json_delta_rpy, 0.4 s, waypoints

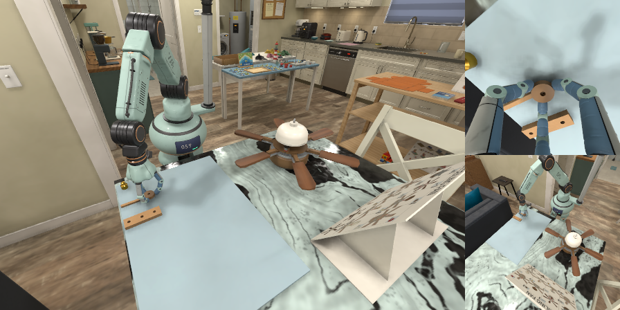R 411 -287 24, 1 0 -100, 87 49 1, 35, tips 0 -25 146, 22 13 147, -22 13 146. Base. Camera 1037 -311 574, -70 43 -57, 53 85 0

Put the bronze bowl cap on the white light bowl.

{"arm": {"position": {"x": 2.6, "y": 15.5, "z": 31.4}, "rotation": {"roll": 0.0, "pitch": 0.0, "yaw": 1.8}, "grip": 0.14, "thumb": {"thumb_x": 0.0, "thumb_y": 10.5, "thumb_z": -3.8}, "index": {"index_x": -13.5, "index_y": -7.8, "index_z": -5.8}, "middle": {"middle_x": 13.7, "middle_y": -8.0, "middle_z": -6.0}}, "base": {"forward": -0.1, "left": -0.2, "turn_left": 0.0}}
